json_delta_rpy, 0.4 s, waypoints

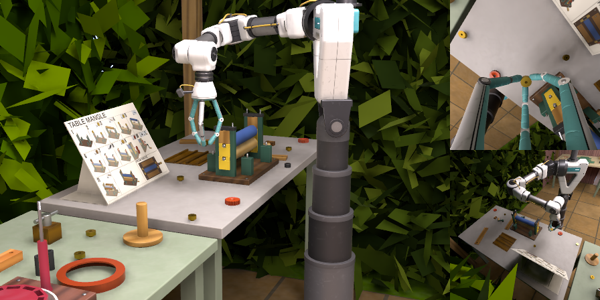R 406 -126 176, 1 0 -100, -15 -99 0, 19, tips 0 -14 199, 15 9 200, -14 9 199. Base. Camera 300 1874 634, 2 -97 -24, -100 -2 -1

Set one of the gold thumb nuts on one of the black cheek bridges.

{"arm": {"position": {"x": -31.2, "y": -116.6, "z": 72.5}, "rotation": {"roll": -0.5, "pitch": -0.1, "yaw": 2.6}, "grip": 0.03, "thumb": {"thumb_x": 0.0, "thumb_y": 10.1, "thumb_z": -3.3}, "index": {"index_x": -14.9, "index_y": -9.3, "index_z": -6.0}, "middle": {"middle_x": 13.2, "middle_y": -7.4, "middle_z": -4.8}}, "base": {"forward": 0.1, "left": -0.1, "turn_left": 0.0}}
